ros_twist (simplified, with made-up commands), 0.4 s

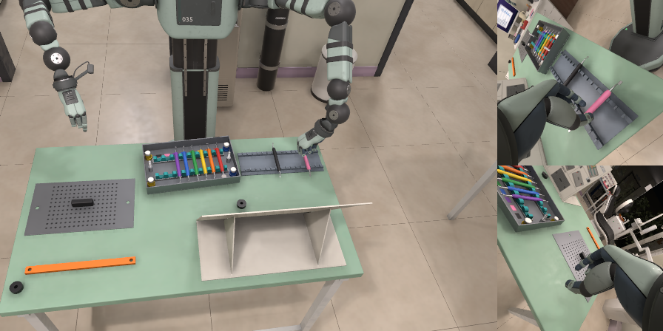R 414 -368 141, 0 0 -100, 94 33 0, 13, tips 12 21 104, 12 58 106, 5 37 62, -8 33 55. L 481 350 49, -1 24 -97, -1 97 24, 8, tips 12 -25 104, 13 -54 106, 6 -37 62, -8 -34 56. Base. Camera 1339 -84 1048, -62 17 -77, 14 98 11

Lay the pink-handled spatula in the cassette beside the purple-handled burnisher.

right_twist: {linear: {x: 0.000, y: 0.000, z: 0.000}, angular: {x: 0.00, y: 0.00, z: 0.00}}
right_gripper: {position: 0.013}
right_thumb: {thumb_x: 0.000, thumb_y: 0.000, thumb_z: 0.000}
right_index: {index_x: 0.000, index_y: 0.000, index_z: 0.000}
right_middle: {middle_x: 0.000, middle_y: 0.000, middle_z: 0.000}
right_ring: {ring_x: 0.000, ring_y: 0.000, ring_z: 0.000}
left_twist: {linear: {x: 0.003, y: -0.003, z: -0.045}, angular: {x: 0.00, y: 0.00, z: 0.00}}
left_gripper: {position: 0.009}
left_thumb: {thumb_x: 0.002, thumb_y: 0.003, thumb_z: 0.000}
left_index: {index_x: 0.000, index_y: 0.000, index_z: 0.000}
left_middle: {middle_x: 0.000, middle_y: 0.000, middle_z: 0.000}
left_ring: {ring_x: 0.000, ring_y: 0.000, ring_z: 0.000}
cmd_vel: {linear: {x: 0.000, y: 0.000}, angular: {z: 0.000}}
